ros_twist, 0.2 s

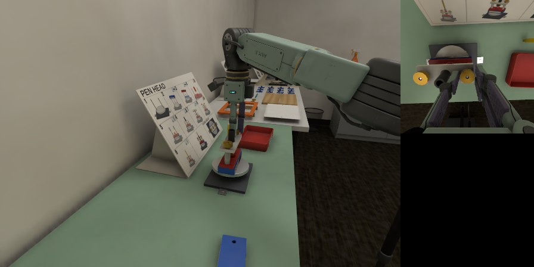R 718 -97 940, 0 0 -100, -30 -96 0, 31. Camera 761 541 1186, 9 -92 -38, -100 -9 -2

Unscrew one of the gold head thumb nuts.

twist: {linear: {x: 0.003, y: 0.003, z: 0.000}, angular: {x: 0.01, y: -0.01, z: -2.26}}
gripper: {position: 0.031}
